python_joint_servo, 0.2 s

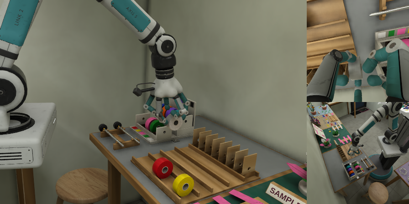R joints -13 13 117 1 41 -33, 540 114 112, 15 5 -99, 69 71 14, 49, tips 0 -20 144, 25 -8 109, 16 22 109, -29 41 148, -26 -9 108. Torso joints 593. Base. Camera 300 -808 448, 19 94 -28, 98 -18 4
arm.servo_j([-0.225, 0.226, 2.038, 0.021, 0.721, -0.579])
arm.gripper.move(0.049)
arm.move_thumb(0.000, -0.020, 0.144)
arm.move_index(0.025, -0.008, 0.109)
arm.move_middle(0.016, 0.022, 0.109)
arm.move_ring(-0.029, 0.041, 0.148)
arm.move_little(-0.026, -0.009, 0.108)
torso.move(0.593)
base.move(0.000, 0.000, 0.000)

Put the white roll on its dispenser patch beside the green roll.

arm.servo_j([-0.337, 0.216, 2.055, 0.004, 0.688, -0.469])
arm.gripper.move(0.034)
arm.move_thumb(0.000, -0.017, 0.142)
arm.move_ring(-0.026, 0.036, 0.147)
